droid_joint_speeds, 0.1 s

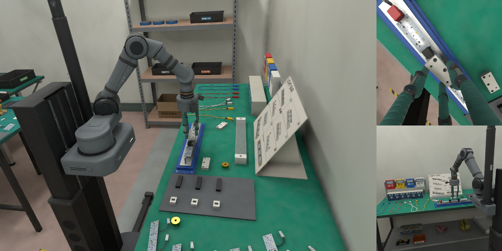R joints -92 73 29 108 -13 50 90, 391 274 77, 1 1 -100, 100 9 1, 45. Torso joints 798. Base. Camera 599 -778 734, -17 85 -50, 98 16 -7

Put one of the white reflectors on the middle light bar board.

[-0.09, 0.08, -0.05, 0.09, 0.02, -0.09, 0.28, 0.72, 0.000, 0.000, 0.000, 0.00]
